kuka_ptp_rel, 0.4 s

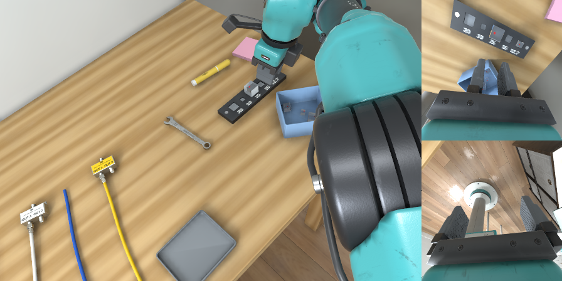R joints -6 25 113 -27 48 25, 561 -282 229, 0 0 -100, 0 -100 0, 94. L joints -20 75 44 -32 64 -110, 847 12 107, 17 12 -98, 60 -80 0, 25. Camera 386 229 596, 57 -7 -82, -32 -94 -15

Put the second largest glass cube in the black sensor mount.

L: PTP_REL {A1 -1.82, A2 -4.46, A3 12.37, A4 12.12, A5 -3.14, A6 14.37}
